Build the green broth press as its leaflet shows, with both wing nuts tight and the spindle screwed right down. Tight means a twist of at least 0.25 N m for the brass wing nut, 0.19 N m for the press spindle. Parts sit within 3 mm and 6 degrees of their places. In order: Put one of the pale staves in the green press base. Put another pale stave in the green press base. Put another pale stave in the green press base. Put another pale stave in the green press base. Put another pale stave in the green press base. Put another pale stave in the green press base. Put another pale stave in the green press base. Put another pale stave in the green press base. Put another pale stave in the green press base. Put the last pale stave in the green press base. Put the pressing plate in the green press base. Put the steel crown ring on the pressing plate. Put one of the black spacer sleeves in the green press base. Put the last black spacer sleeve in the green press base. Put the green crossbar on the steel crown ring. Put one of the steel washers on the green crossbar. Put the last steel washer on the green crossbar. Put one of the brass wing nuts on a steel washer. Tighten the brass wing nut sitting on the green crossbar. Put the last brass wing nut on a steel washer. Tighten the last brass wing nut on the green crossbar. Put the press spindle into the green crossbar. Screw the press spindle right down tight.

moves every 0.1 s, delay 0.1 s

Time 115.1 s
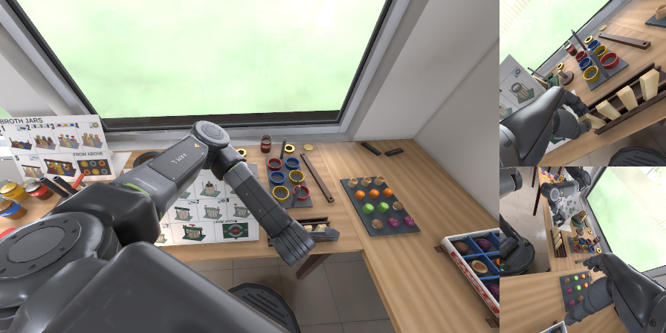C548 R640575288500600500420500560096t515488623i521606624m504606625r487607622l472604602e629526208 L523643310500600499509500400009t515466625i524443626m507442626r490460566l478461559e471576338 E527548

Lt501486495i499505497m499505497r500500497l501500497
Lt502484494i499507497m499507497
Lt502486495r500500497
L499495499r500500497l501500498
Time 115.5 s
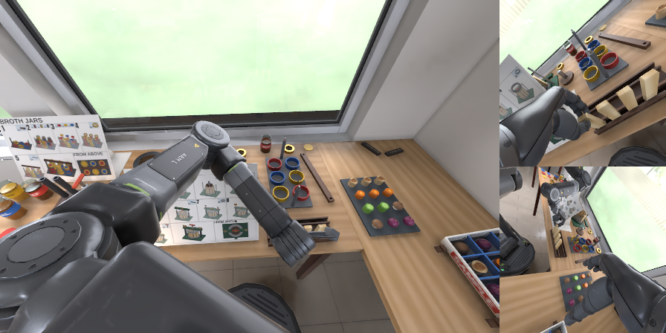C548 R640575288500600500420500560096t515488623i521606624m504606625r487607622l472604602e629526208 L523643310500600499509499400007t515464624i524442625m506442625r490460563l479461556e471576338 E527548

L499489499i498508498l500500498
L499481500r500500497l500500498e504483504
L499474503l500500498e506470506
L499464514500495500500r500499497l500499498e505452508
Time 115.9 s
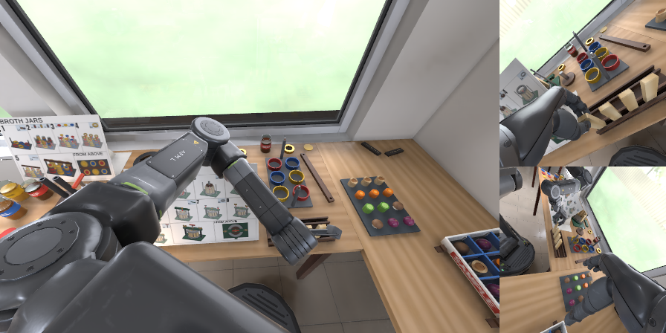C548 R640575288500600500420500560096t515488623i521606624m504606625r487607622l472604602e629526208 L523637311500600500509500400007t515464624i524442626m506442625r490460559l479460554e472570339 E527548

L498458527500489500500e498442508
L498453540500484500500e489439507
L498451547500482500500r500499498l500499499e484442503
L498451549500481500500e484445499
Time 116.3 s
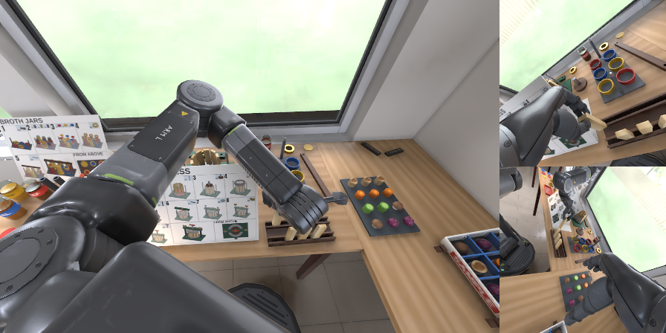C548 R640575288500600500420500560096t515488623i521606624m504606625r487607622l472604602e629526208 L522620324500600500527500404007t515464624i524442626m506442625r490459557l478459552e468547342 E527548

L498450549500481500500e483453497
L495452549500481500500r499499499l500499499e483459495
L491457548500481500500e485464493
L482463547501481500500e482474495
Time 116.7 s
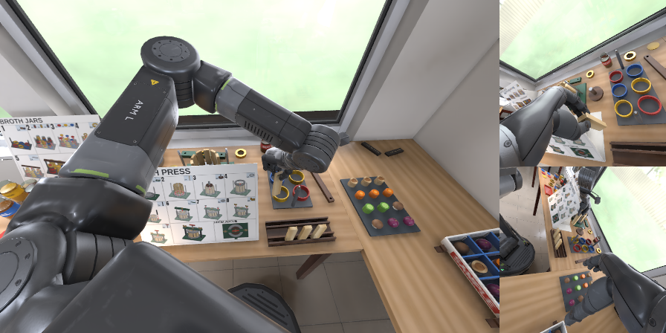C548 R640575288500600500420500560096t515488623i521606624m504606625r487607622l472604602e629526207 L521602344500600499551499414007t515464624i524442626m506442625r490458556l478458551e461530340 E527548

L473470544501481500500e476485498
L460480542500480500500e469494500
L451487540500481501500e464499500
L445492539500481500500e461502499
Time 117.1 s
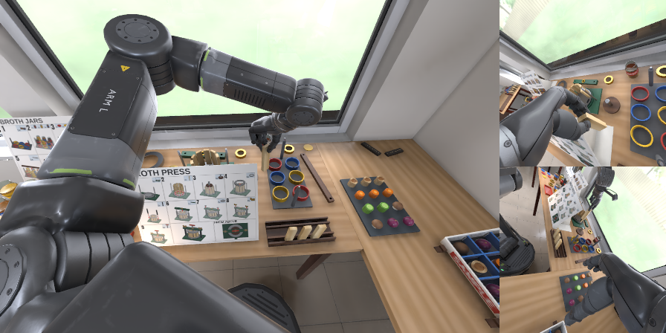C548 R640575288500600500420500560096t515488623i521606624m504606625r487607622l472604602e629526207 L507593361500600499572499431007t515464624i524442626m506442625r490458556l478458551e449526339 E527548

L442495538501481500500e461505498
L440497537501480500500e463504496
L441500535501481501500
L442509530500481501500
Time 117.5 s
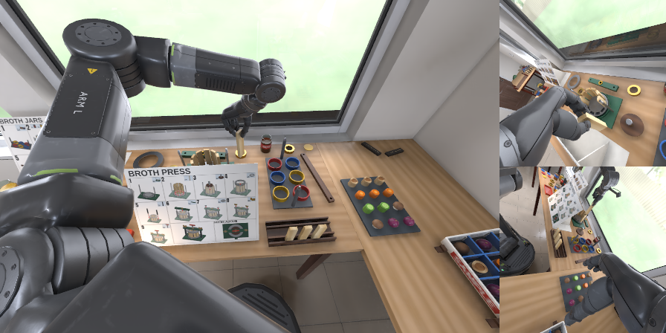C548 R640575288500600500420500560096t515488623i521606624m504606625r487607622l472604602e629526207 L485592375500600500588500452007t515464624i524442626m506442625r490458556l478458551e435528338 E527548

L444521524500481501500
L451532518500484500500
L462538512501488500500e486518500
L478543506501493500500
